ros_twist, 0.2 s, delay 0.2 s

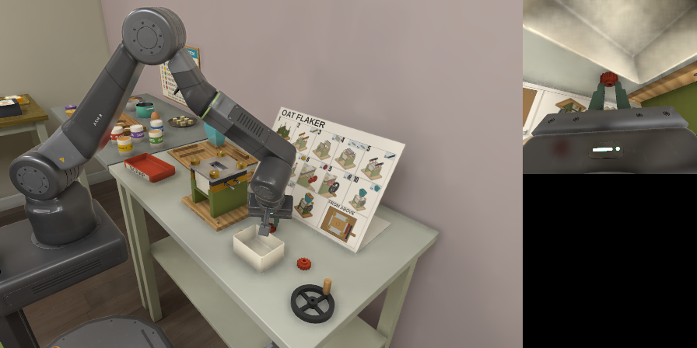R 496 -334 887, 36 35 -87, -70 72 0, 19. Base. Camera -20 -872 1431, 59 66 -47, 76 -65 2

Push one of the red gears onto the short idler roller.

twist: {linear: {x: 0.002, y: 0.000, z: 0.037}, angular: {x: 0.04, y: 0.01, z: -0.04}}
gripper: {position: 0.000}
cmd_vel: {linear: {x: 0.000, y: 0.000}, angular: {z: 0.00}}
